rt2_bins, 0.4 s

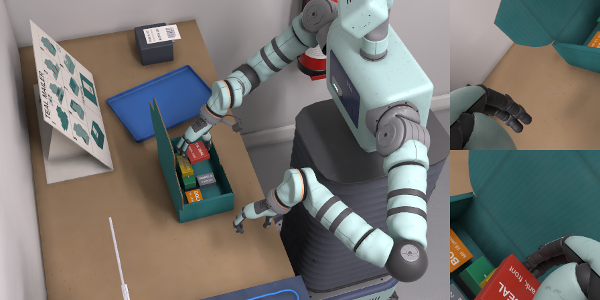R 503 -49 918, 0 0 -100, 99 12 0, 53, tips 13 6 104, 18 70 105, 4 71 105. L 431 239 932, 0 0 -100, -98 18 0, 50, tips 13 -9 104, 18 -70 106, 3 -71 105. Base. Camera 792 1074 2307, -20 -61 -77, -96 29 2

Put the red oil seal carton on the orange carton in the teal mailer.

0 147 188 111 128 127 108 136 128 128 128 128 128 128 128 128 128 128 129 128 128 128 128 97 128 128 128 128 128 128 128 128 128 128 128 128
